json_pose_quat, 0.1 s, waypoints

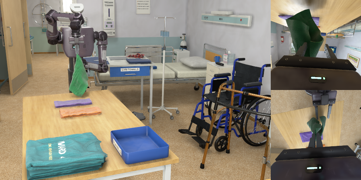R 579 -94 1190, 3 1 -100, 8 100 1, 3. L 546 -39 1004, 95 -8 -31, 8 100 0, 62. Base. Camera 2888 -460 1530, -90 33 -27, 34 94 0
{"right": {"position": [0.579, -0.094, 1.190], "rotation": [0.015, 0.042, 0.999, 0.006], "gripper": 0.003}, "left": {"position": [0.546, -0.039, 1.004], "rotation": [0.585, 0.035, 0.810, -0.023], "gripper": 0.062}, "base": [0.000, 0.000, 0.000]}

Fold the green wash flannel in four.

{"right": {"rotation": [0.016, 0.039, 0.999, 0.006], "gripper": 0.000}, "left": {"position": [0.550, -0.039, 1.002], "rotation": [0.587, 0.039, 0.808, -0.025]}, "base": [0.000, -0.001, -0.001]}
